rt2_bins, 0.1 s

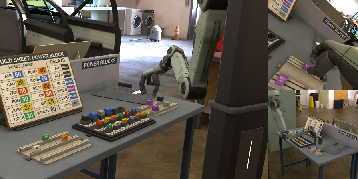R 590 -127 81, 0 1 -100, 95 32 0, 42, tips 19 26 149, 31 87 150, 8 87 150, -13 49 79. Base. Camera -966 1119 613, 78 -57 -25, -57 -81 8

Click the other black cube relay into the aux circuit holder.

0 133 110 128 128 128 128 160 128 128 128 128 128 128 128 128 128 128 128 128 128 128 128
